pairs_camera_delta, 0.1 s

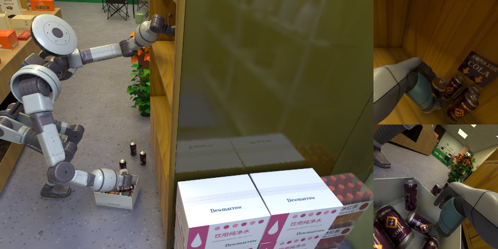R -487 437 1979, -11 64 76, -22 -77 61, 62, tips 22 17 153, 30 99 155, 6 100 154. L 38 -515 1623, 71 70 7, -40 48 -78, 50, tips 21 -22 153, 30 -92 155, 5 -93 154. Base. Camera 1657, 7 -82 -56

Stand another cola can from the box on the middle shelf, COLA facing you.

R: position x=-4 y=+12 z=+6 rotation rx=+0.0 ry=-0.2 rz=-0.2 grip=+1 thumb thumb_x=+0 thumb_y=+0 thumb_z=+0 index index_x=+0 index_y=+0 index_z=+0 middle middle_x=+0 middle_y=+1 middle_z=+0 | L: position x=+16 y=+5 z=+0 rotation rx=+0.3 ry=-0.6 rz=+1.8 grip=-15 thumb thumb_x=+4 thumb_y=-31 thumb_z=-7 index index_x=+0 index_y=+20 index_z=-5 middle middle_x=+1 middle_y=+11 middle_z=-3 | base forward=+0 left=+0 turn_left=+0.0
